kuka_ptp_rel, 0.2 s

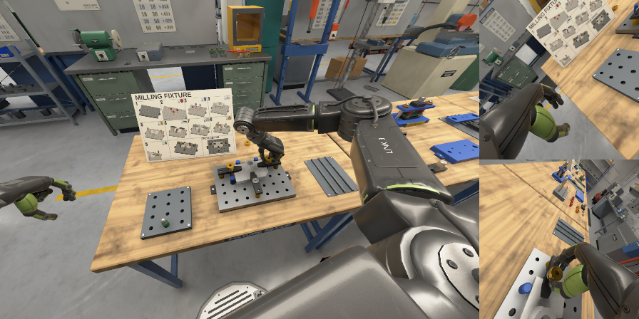R joints 92 42 -106 91 75 -108 154, 481 -324 93, 0 0 -100, -27 -96 0, 25, tips 15 26 124, 24 66 125, 6 65 125, -10 43 56, -22 42 51. L joints 95 76 -97 106 87 -51 7, 490 333 161, -1 0 -100, -90 43 1, 39, tips 15 -20 124, 24 -74 125, 6 -74 125, -10 -40 66, -21 -39 59. Torso joints 463. Base. Head -23 46. Camera 98 -31 573, 64 -27 -72, -39 -92 0

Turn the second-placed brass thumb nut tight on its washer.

R: PTP_REL {A1 0.33, A2 0.75, A3 -0.43, A4 1.93, A5 -1.78, A6 0.92, A7 -2.31}
R: GRIP(23.2)
R: SET_thumb({thumb_x -1.3, thumb_y -11.1, thumb_z 2.5})
R: SET_index({index_x 1.1, index_y 6.0, index_z 1.4})
R: SET_middle({middle_x 0.0, middle_y 3.4, middle_z 1.2})
